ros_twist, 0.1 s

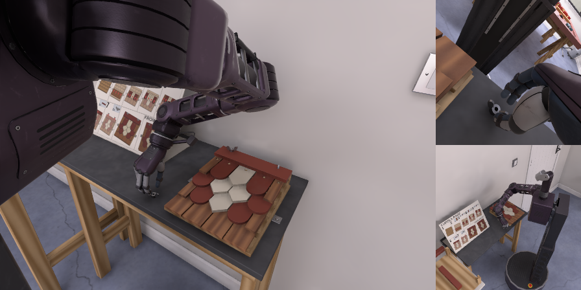R 335 -41 32, 0 0 -100, -92 39 0, 21, tips 13 23 104, 20 58 105, 5 56 104, -8 33 55, -18 33 50. Base. Camera -153 -272 475, 86 11 -50, 16 -98 6

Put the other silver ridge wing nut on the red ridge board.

twist: {linear: {x: 0.000, y: 0.000, z: -0.031}, angular: {x: 0.00, y: 0.00, z: 0.00}}
gripper: {position: 0.024}
thumb: {thumb_x: 0.000, thumb_y: 0.000, thumb_z: 0.000}
index: {index_x: 0.000, index_y: 0.000, index_z: 0.000}
middle: {middle_x: 0.000, middle_y: 0.000, middle_z: 0.000}
ring: {ring_x: 0.000, ring_y: 0.000, ring_z: 0.000}
little: {little_x: -0.001, little_y: 0.005, little_z: 0.011}
cmd_vel: {linear: {x: 0.000, y: 0.000}, angular: {z: 0.00}}
